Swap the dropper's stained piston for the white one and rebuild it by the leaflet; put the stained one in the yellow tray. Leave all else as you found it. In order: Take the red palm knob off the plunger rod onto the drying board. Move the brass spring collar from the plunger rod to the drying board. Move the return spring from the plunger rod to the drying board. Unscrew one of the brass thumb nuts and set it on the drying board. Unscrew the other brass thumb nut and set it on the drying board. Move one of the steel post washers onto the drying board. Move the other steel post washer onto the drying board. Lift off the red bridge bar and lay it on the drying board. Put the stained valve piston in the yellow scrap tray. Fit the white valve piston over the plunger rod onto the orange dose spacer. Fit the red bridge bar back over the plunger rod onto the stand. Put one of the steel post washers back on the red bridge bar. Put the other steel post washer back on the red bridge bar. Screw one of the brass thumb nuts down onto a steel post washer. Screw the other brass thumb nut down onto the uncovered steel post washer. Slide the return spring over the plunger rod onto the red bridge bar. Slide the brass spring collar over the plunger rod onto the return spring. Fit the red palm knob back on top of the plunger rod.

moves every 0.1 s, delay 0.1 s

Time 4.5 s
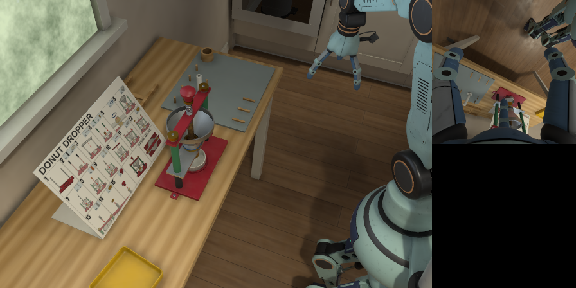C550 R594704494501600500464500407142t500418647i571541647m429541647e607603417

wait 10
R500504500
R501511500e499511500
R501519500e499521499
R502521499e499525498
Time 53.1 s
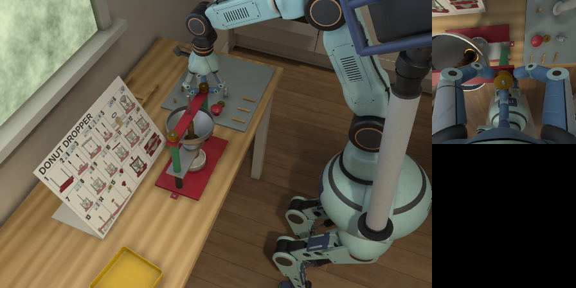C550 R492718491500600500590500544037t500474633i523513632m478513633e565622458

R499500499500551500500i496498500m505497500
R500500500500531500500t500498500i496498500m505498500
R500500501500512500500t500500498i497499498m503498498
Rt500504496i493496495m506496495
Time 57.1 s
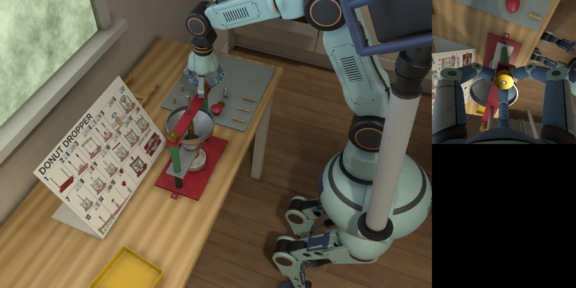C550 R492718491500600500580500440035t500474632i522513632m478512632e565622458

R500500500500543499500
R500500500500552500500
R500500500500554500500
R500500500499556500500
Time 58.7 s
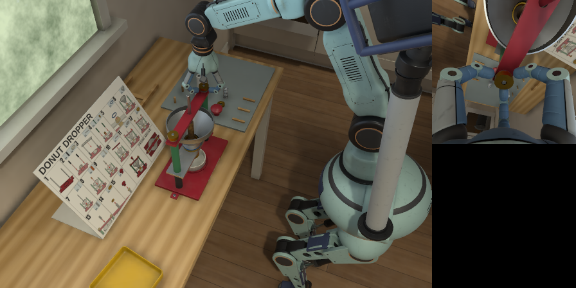C550 R492718491500600500418500557037t500474632i523513632m477513632e565622458

R500500500499555499500
R500500500499554500500
R500500500500554500500
R500500500500554499500
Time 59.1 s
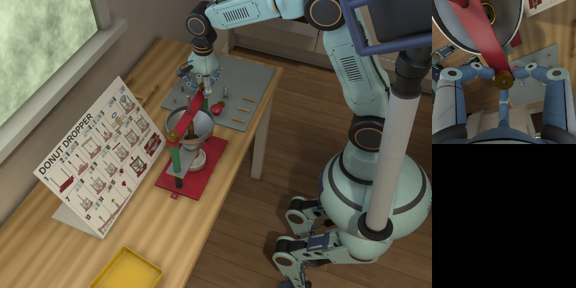C550 R492718491500600500487500599037t500474632i523513632m477513632e565622457

R500500500500555499500
R500500500500555500500
R500500500500555500500
R500500500500555500500
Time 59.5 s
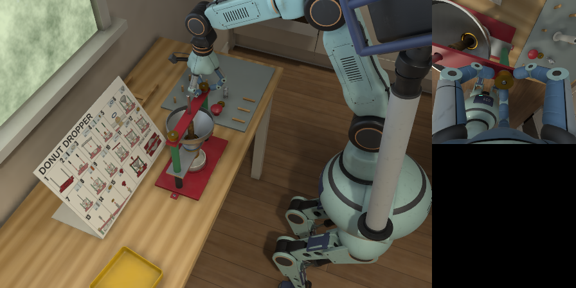C550 R492718491500600500564500577037t500474632i523513632m477513632e565622457

R500500500500555499500t500505500i496498500m504498500
R500500500500554499500
R500500500500551500500i496498500m504498500
R500500500500531500500t500498500i496498500m504498500
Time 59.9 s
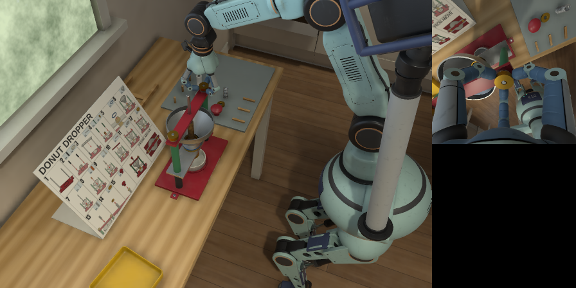C550 R492718491501600500600499506030t500477632i520512632m480511633e565622457

R500500500500511500500t500498500i499500500m501500500
R500500500t500502498i496498497m504498497
Rt500506497i492495494m508495494
Rt500508496i489494493m511494493
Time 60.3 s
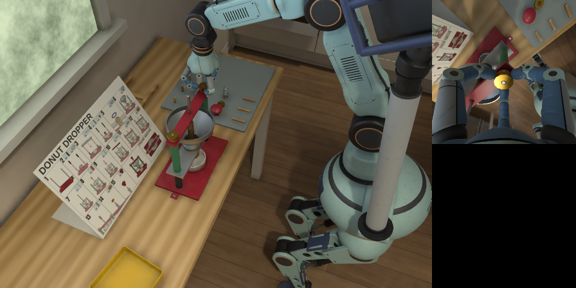C550 R492718491500600500599500487028t500477631i519511632m481511632e565622457

R500500500500486500500t500504498i493496496m507496496
R500499500500464500500t500503499
R500499500500449500500
R500499500500445501500
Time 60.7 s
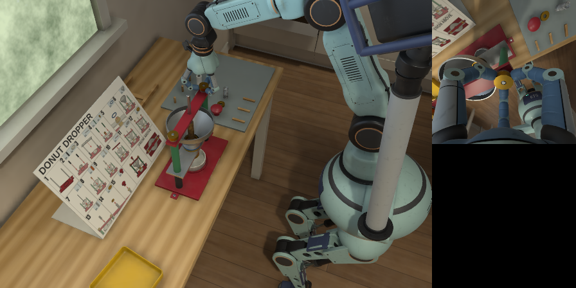C550 R492718491501600500597499523026t500478631i518510632m482510632e565622457

R500499500500446501500t500505498i492495496m508496496
R500500500500445500500t500506497i491495495m509496495
R500500499500446500500i491495494m510495494
R500499499500445501500
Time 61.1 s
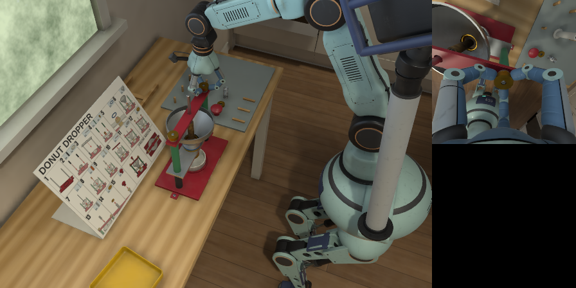C550 R492718491500600500559500581026t500478631i518510632m482510632e565622458

R500499500501445501500i491494494
R500500500501445500500
R500499500500446500500
R500499500500445500500
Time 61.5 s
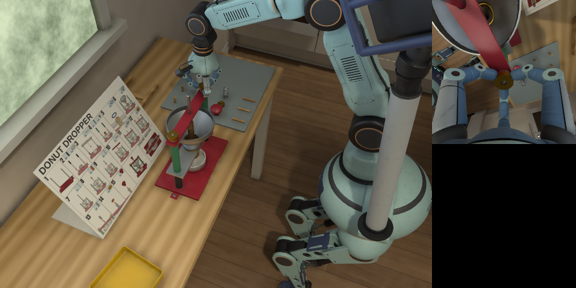C550 R492718491500600500480500598026t500479631i518511632m482510632e565622457

R500499500500445501500
R500499500500445501500
R501500500500445500500
R501499500501445500500
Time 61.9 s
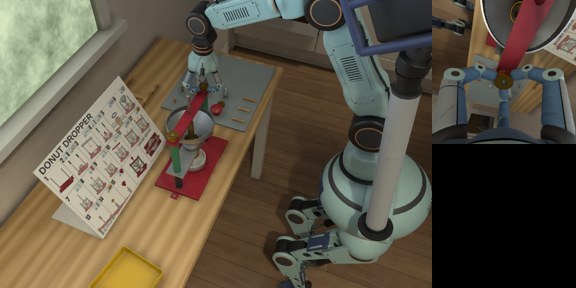C550 R492718491500600500415500552026t500479631i518510632m482510632e565622458

R500499500500446501500
R500500500500445501500
R500499500500445500500
R500499500501446500500
